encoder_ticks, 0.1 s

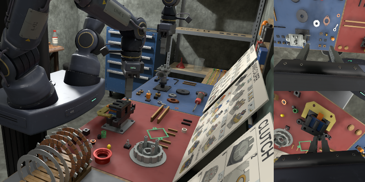R joints 0 43 48 110 -50 67 -140, 366 -11 117, 0 0 -100, -57 82 0, 12. L joints 14 4 5 103 -21 71 -2, 380 332 224, 0 0 -100, 0 -100 0, 60. Torso joints 530. Base. Camera 687 -714 411, -36 87 -34, 91 40 8
2050,2534,2592,3294,1479,2810,459,12,2204,2090,2109,3219,1807,2860,2029,60,530,0,0,2048

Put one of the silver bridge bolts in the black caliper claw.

2048,2540,2586,3297,1471,2802,465,6,2204,2090,2109,3219,1807,2860,2029,60,530,0,0,2048
